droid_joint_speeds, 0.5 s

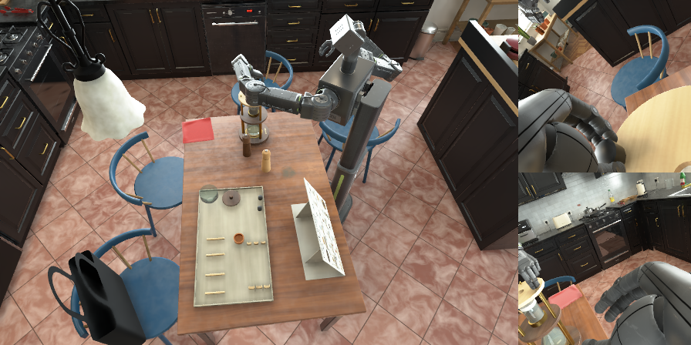R joints -49 42 66 130 120 -67 21, 301 -342 448, 8 86 -50, 100 -9 0, 27, tips 13 20 105, 18 59 106, 3 59 106, -11 60 102, -23 61 92. L joints 89 18 -96 64 129 -76 -81, 535 12 351, 0 0 -100, 51 86 0, 17, tips 13 -24 104, 20 -53 105, 5 -55 105, -8 -36 47, -18 -35 43. Torso joints 868. Base. Camera -268 1220 1516, 32 -49 -81, -84 -55 0

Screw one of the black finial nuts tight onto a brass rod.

[0.00, 0.01, 0.02, 0.00, 0.01, 0.00, 0.02, 0.66, 0.000, 0.000, 0.000, 0.000, 0.000, 0.000, 0.000, 0.000, 0.000, 0.000, 0.000, 0.000, 0.000, 0.000, 0.000, 0.31, 0.38, -0.41, 0.86, -0.45, 1.15, 1.74, 0.74, 0.002, 0.031, 0.009, 0.003, -0.017, 0.005, 0.000, -0.019, 0.007, 0.000, 0.000, 0.000, 0.000, 0.000, 0.000, -0.007, 0.000, 0.000, 0.000]
